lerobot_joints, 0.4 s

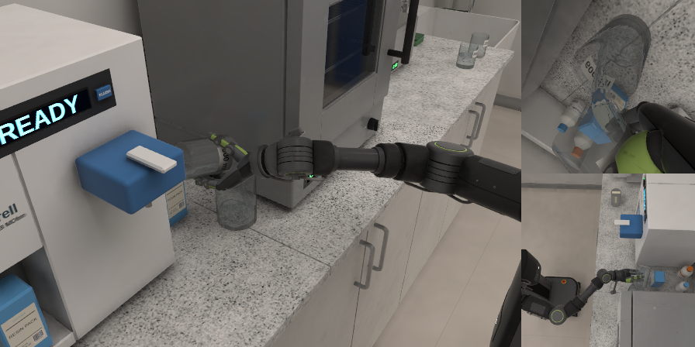R joints 80 25 107 76 30 50 62, 730 -20 202, 97 7 24, 22 18 -96, 74, tips 16 5 114, 25 97 110, 6 94 114, -12 94 111, -28 90 95. Torso joints 780. Camera 117 624 747, 50 -67 -56, -81 -59 -1
{"j1.pos": 80.2, "j2.pos": 25.3, "j3.pos": 107.3, "j4.pos": 75.6, "j5.pos": 30.2, "j6.pos": 49.6, "j7.pos": 62.3, "grip.pos": 89, "thumb_x.pos": 15.9, "thumb_y.pos": 5.1, "thumb_z.pos": 114.2, "index_x.pos": 24.9, "index_y.pos": 97.2, "index_z.pos": 110.3, "middle_x.pos": 6.1, "middle_y.pos": 94.1, "middle_z.pos": 114.3, "ring_x.pos": -11.7, "ring_y.pos": 93.7, "ring_z.pos": 111.1, "little_x.pos": -28.1, "little_y.pos": 89.7, "little_z.pos": 94.8, "t1.pos": 780.4}

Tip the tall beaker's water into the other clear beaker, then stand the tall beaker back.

{"j1.pos": 75.3, "j2.pos": 29.7, "j3.pos": 111.2, "j4.pos": 79.9, "j5.pos": 26.3, "j6.pos": 42.4, "j7.pos": 72.1, "grip.pos": 71, "thumb_x.pos": 17.9, "thumb_y.pos": 32.4, "thumb_z.pos": 113.1, "index_x.pos": 24.5, "index_y.pos": 88.2, "index_z.pos": 112.4, "middle_x.pos": 6.2, "middle_y.pos": 83.3, "middle_z.pos": 114.4, "ring_x.pos": -11.7, "ring_y.pos": 88.8, "ring_z.pos": 111.9, "little_x.pos": -28.2, "little_y.pos": 91.1, "little_z.pos": 94.8, "t1.pos": 780.5}
